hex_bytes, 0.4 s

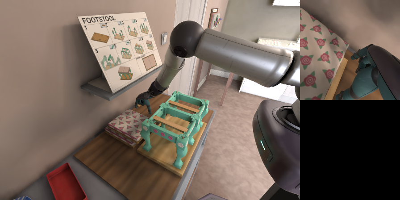R -37 554 737, 0 100 0, -84 0 55, 62, tips 15 -6 125, 15 99 126, 6 44 74, -10 40 66, -21 39 60. Base. Camera 659, 1 55 84, 100 -1 0

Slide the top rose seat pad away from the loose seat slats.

8407F19F980080080059D800800800800800800800800800800800800800800800800800800
